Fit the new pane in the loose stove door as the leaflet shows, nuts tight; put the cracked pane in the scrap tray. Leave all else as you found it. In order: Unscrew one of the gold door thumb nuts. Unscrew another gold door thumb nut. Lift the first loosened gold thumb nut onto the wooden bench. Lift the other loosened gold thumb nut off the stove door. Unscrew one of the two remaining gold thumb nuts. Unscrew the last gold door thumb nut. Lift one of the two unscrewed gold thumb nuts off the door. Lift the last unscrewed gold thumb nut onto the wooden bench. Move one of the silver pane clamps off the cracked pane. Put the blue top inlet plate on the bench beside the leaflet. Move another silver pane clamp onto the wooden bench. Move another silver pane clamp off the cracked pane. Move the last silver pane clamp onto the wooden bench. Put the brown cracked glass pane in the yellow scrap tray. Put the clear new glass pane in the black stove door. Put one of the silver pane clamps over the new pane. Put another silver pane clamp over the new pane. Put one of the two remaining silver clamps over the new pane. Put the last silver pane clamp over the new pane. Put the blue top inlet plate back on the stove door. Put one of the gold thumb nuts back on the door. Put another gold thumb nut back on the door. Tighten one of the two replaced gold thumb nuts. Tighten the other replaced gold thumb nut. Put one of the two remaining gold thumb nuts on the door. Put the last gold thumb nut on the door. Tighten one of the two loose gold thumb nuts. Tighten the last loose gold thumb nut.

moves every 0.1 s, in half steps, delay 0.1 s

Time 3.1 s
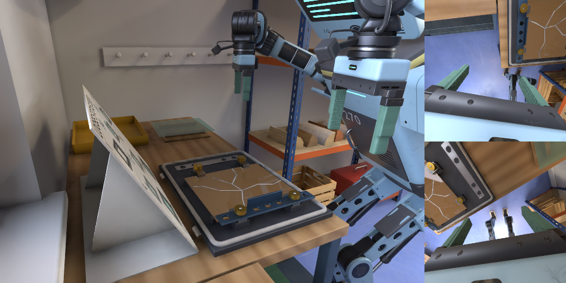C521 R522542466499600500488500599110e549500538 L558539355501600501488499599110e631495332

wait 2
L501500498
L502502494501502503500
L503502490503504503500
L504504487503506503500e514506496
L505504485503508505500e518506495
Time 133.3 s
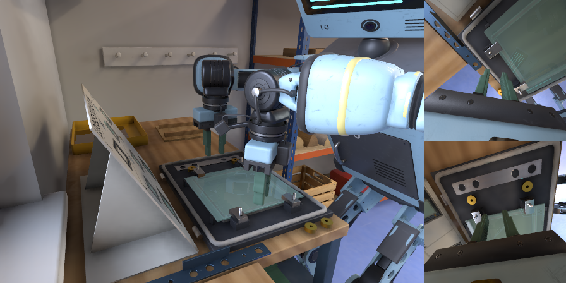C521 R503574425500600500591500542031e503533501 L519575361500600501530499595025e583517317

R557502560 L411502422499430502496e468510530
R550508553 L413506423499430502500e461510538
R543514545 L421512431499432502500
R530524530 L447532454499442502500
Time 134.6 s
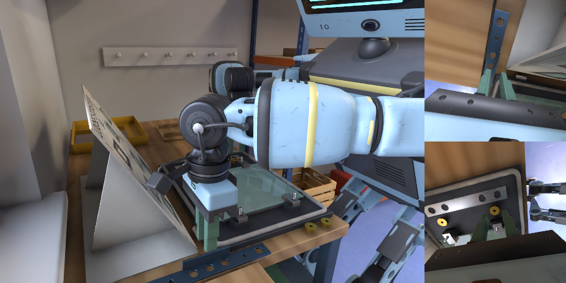C521 R516580439500600500591500542031e506536515 L497583342500600500458500591021e573524327

L500524500
L499546502500502500500
L502548501
L500534500
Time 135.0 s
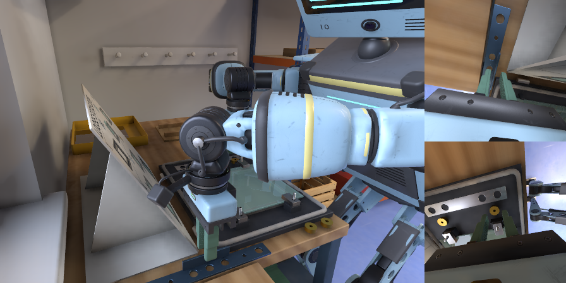C521 R516580439500600500591500542031e506536515 L497590343500600500459500591021e573528327

L500520500
hold
hold
L500500500500500500479
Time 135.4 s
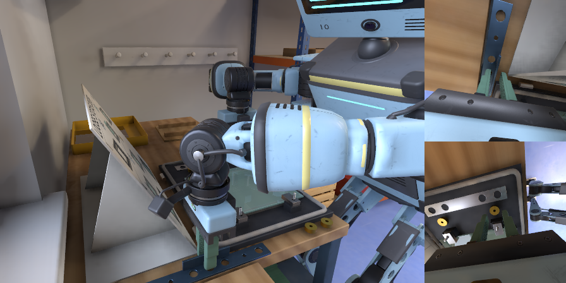C521 R516579439500600500591500542031e506536515 L497593343500600500459500591021e573529327

hold
hold
hold
hold
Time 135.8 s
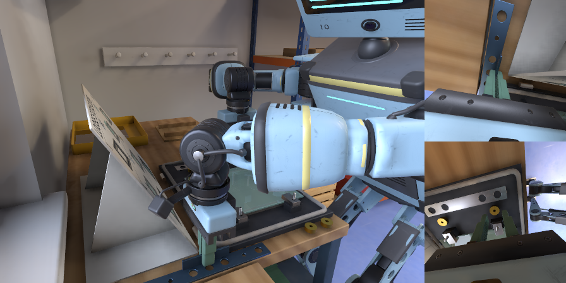C521 R516579439500600500591500542031e506536515 L497593343500600500458500591003e573529327

hold
L500474500e499476502
L503446503e505466497
Re499494497 L519426512e516458488
L541426523
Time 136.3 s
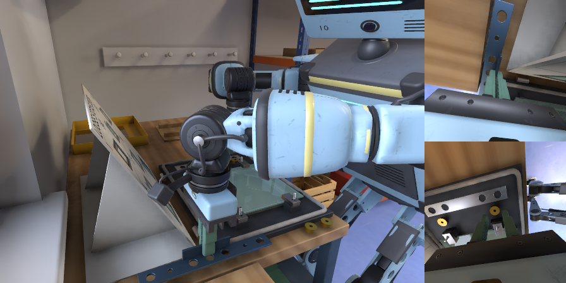C521 R516579439500600500591500542031e506536515 L500582344500600500459500591003e574523326

L565436539
L585454551
L595462559e550464459
L597464559503498499500e544468467
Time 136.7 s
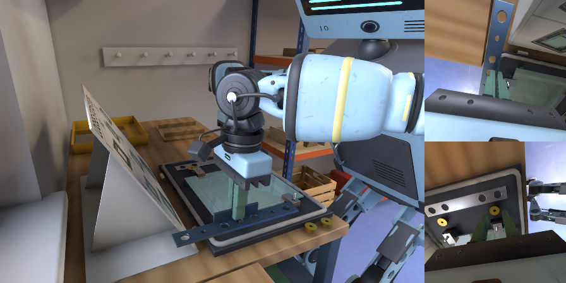C521 R516579439500600500591500542031e506536515 L515573354499600500459500591003e584515317

L597464559e539470474
L593466558e535470482
L579470550
R500500500 L562476538
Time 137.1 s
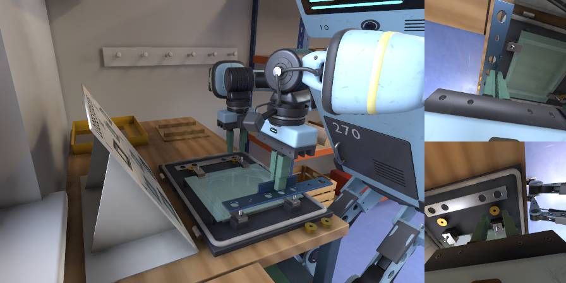C521 R517580439500600500591500542031e506536515 L536565366499600500458499591003e592509312

L533486521
hold
hold
hold
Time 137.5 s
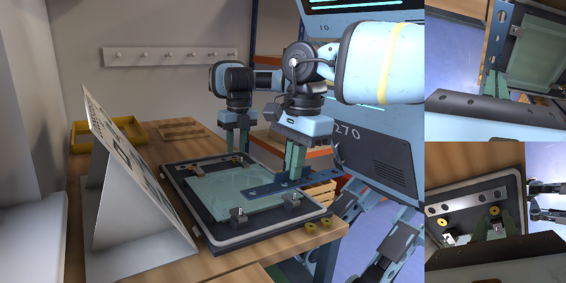C521 R516580439500600500591500542031e506536515 L539564368500600500458499591003e593508312

L500498500
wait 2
L482514511498500499500
L464532522
R500500500500502500500 L453544531498500499500
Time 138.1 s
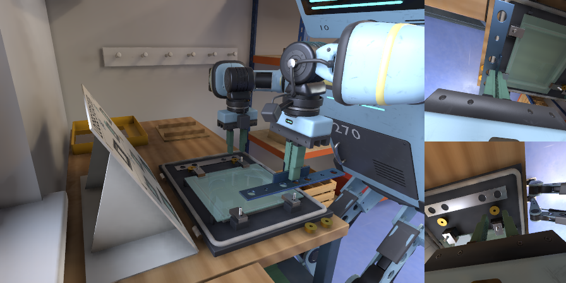C521 R517580439500600500591500542031e506536515 L535567370500600500458500591003e589510314

R500500500 L453546529
L469542520
R500500500 L485536508
L495528503e495508503
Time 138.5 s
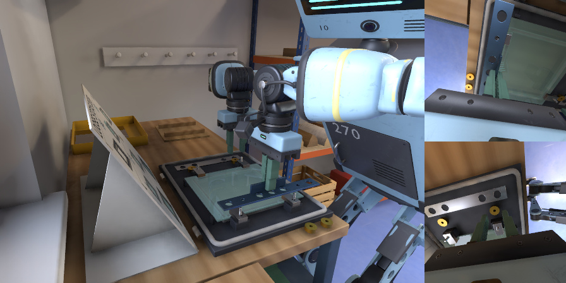C521 R516580439500600500591500541031e506536515 L528577375500600499458501591003e582515319

L500522500
L502522501
L500524500
L501516498
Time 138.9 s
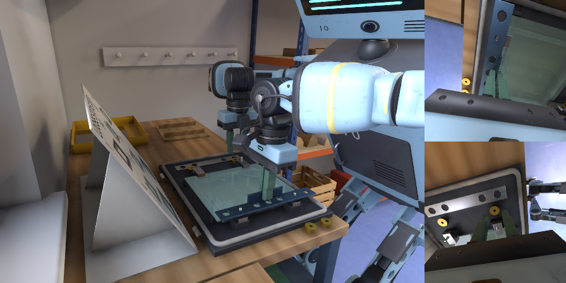C521 R516580439500600500591500541031e506536515 L528582375500600500458500591003e581517319

L501504498
hold
hold
L501506498500500500517
hold
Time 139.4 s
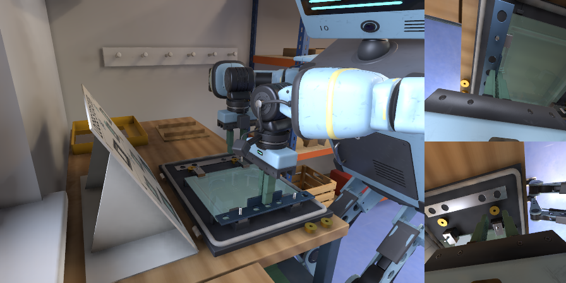C521 R517580439500600500591500541031e506536515 L528583375500600500458500591009e581517319

L500504500
hold
R500496500 L500488500500508500500
R500490500 L502464501500524500500
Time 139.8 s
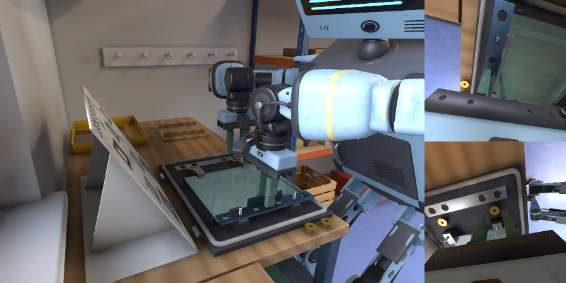C521 R516579439500600500591500541031e506536515 L528582375500600500460500592020e581517319

R500486500 L519456493498548499503
R500486500 L546470481498578499500e534488471
R500490500 L568488469499596497503e552494455
R501494498 L576496465501602498500e560506449
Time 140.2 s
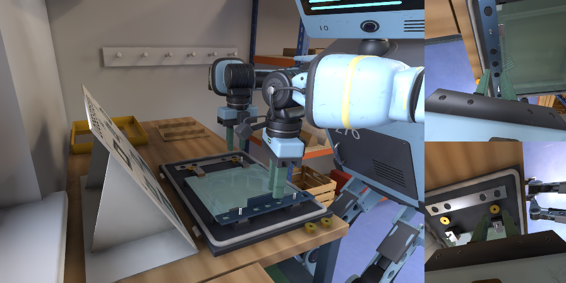C521 R516577439500600500591500541031e506534515 L537576371500600499511501599026e588514313

R500502500 L573506468501602498500e559518451
R500510500 L565518472499602497500e552518460
R499514502 L546532479499596497504
R500514500 L522548490499584497500
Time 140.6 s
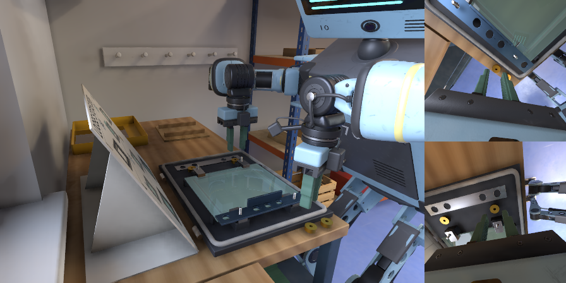C521 R516578439500600500591500541031e506535515 L550579365499600500576501565030e599519305

R500512500 L508544496498560499500
L501522498498528499500
L500504500
hold
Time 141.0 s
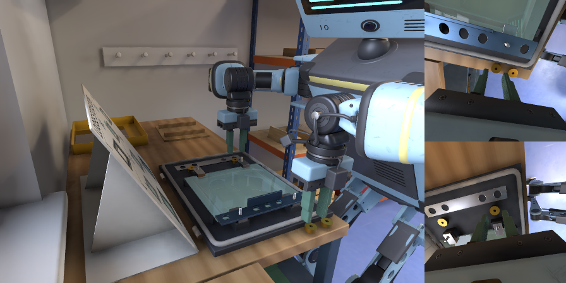C521 R517580439500600500591500541031e506536515 L551585364500600499591501542030e599523304

hold
hold
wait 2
R498522499500498500500 L499520504502500501500
R497542501 L498540506
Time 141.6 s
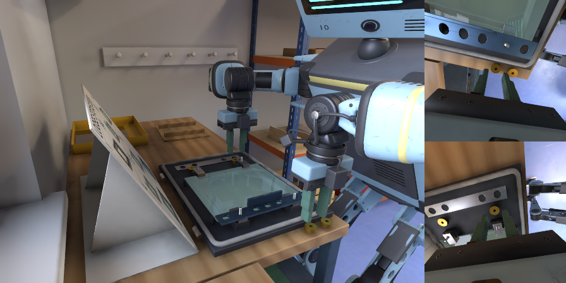C521 R516583439500600500591500542031e506537515 L551588365500600500591500542030e599523304

R497544501 L499544504
R500532500 L500532500502500501500e497514501
R500518500 L500518500e500506500
Le499496502
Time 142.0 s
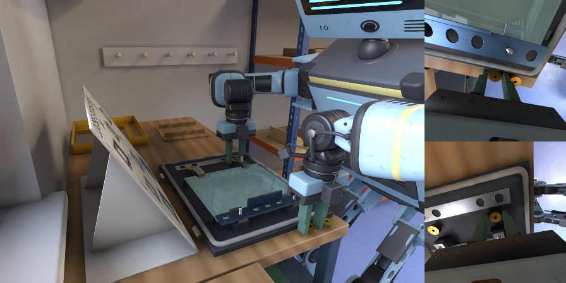C521 R516589439500600500591500542031e507541515 L551594365500600501591500542030e598527304

L500500500
R500502500500500500469 L500502500500500500470
hold
hold
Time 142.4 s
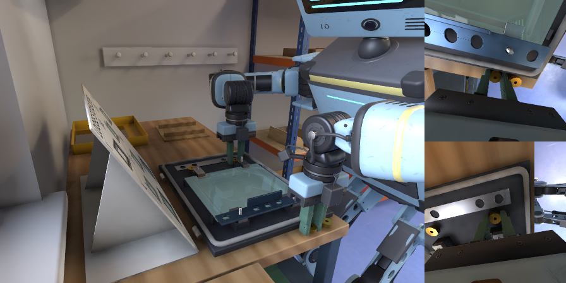C521 R516589439500600500591500542022e507540516 L551594365500600501591500542022e598526304

hold
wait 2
R500484500500494500500 L500478500500488500500
R500468500500484500500 L500454500500470500500
R500466500500458500500 L500446500500438500500
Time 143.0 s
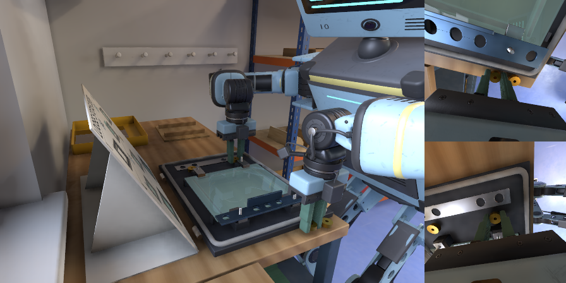C521 R516585439500600500588500547022e507539515 L551589365499600501586500552022e599524304

R500474500500432500500 L496450499500408500500
R499476497500418500500e497496497 L484460499503396499500e496472507
R501478496501414498500e496488492 L473468500503394499500e488472511
R502480492501412498500e495486488 L463476497500394500500e481480515
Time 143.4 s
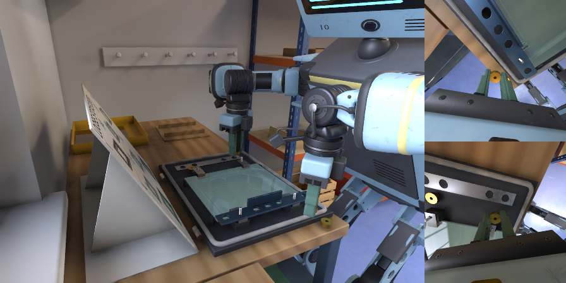C521 R516580438500600500549500587022e506537514 L548580365500600501529499596022e598519305

R503480490500410500500e496488486 L455480497500394500500e478482516
R504484489500410500500e496494486 L451484497502392501500e477484520
R504484487500410500500e495494484 L448486499501394503500e475486521
R507486485500410500500e495496482 L449488497501394503500e476488522
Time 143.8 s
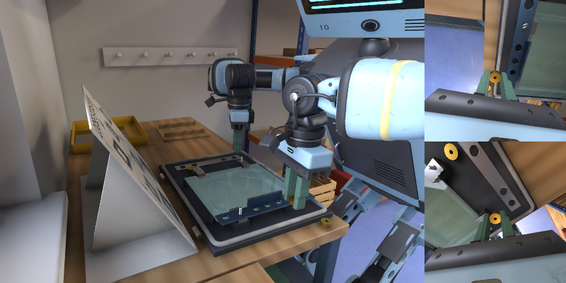C521 R517576436500600501483499599022e505535511 L537576364500600501452499588022e593515310

R507486483500410500500e496496480 L449486497502394501500e476488524
R508486481501410498500e494496477 L449486497502394501500e473484527
R506486481501410498500e494498477 L449488497500394500500e472484529
R506486481500410500500e496498478 L449486497500392500500e474488530
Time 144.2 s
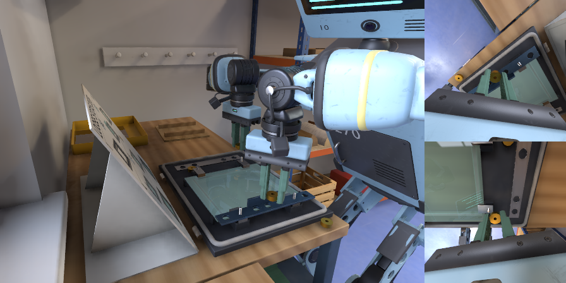C521 R519573432500600501425499566022e504534506 L526574364500600501404500526022e587512315

R508486481498410499500e496498478 L449486497499394502500e474486530
R508488481500410500500e496498478 L451486497501398503500e473486532
R507488483500416500500e496498478 L454488498501406503500e477488528
R503492490500448500500e498500485 L473492500500442500500
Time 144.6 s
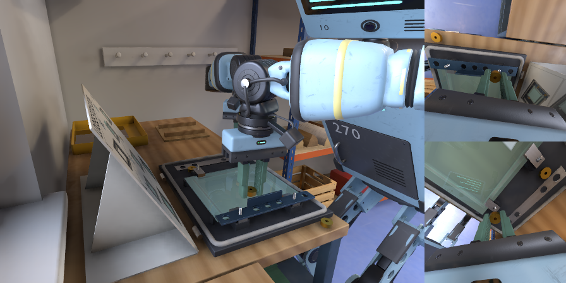C521 R520570428499600501400499501022e503533501 L515571363500600501415500448022e581509322

R501498496500482500500e499500497 L492498500500480500500
hold
R500500500500500500500
hold
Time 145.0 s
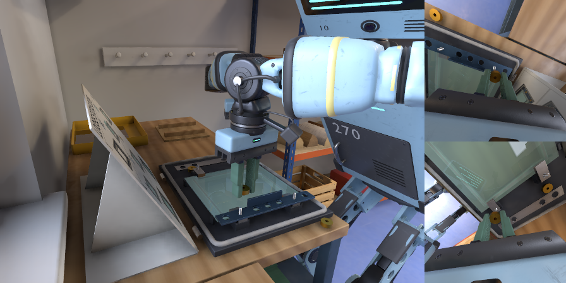C521 R520570428499600501400500498022e503533501 L515571363500600501417500445022e581509322

hold
hold
R499516504498498499500 L499518504498496499500
R499534510498496499500 L496536507498492499500
R499538510 L496538507498494499500
